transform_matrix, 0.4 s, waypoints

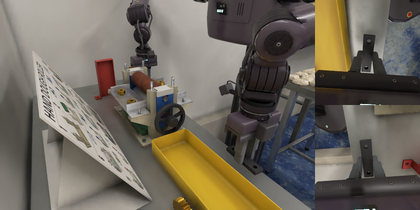R 336 -265 54, 0 0 -100, 100 2 0, 23. L 338 301 54, -1 0 -100, -100 8 1, 23. Base. Camera 696 526 391, -42 -78 -47, -88 48 -1
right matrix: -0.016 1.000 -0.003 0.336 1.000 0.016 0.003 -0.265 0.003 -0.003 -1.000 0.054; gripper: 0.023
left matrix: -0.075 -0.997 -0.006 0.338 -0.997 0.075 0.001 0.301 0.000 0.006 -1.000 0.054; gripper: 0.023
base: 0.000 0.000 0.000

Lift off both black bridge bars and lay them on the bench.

right matrix: 0.002 1.000 -0.004 0.334 1.000 -0.002 0.002 -0.267 0.002 -0.004 -1.000 0.020; gripper: 0.013
left matrix: 0.007 -1.000 -0.002 0.331 -1.000 -0.007 0.003 0.317 -0.003 0.002 -1.000 0.021; gripper: 0.013
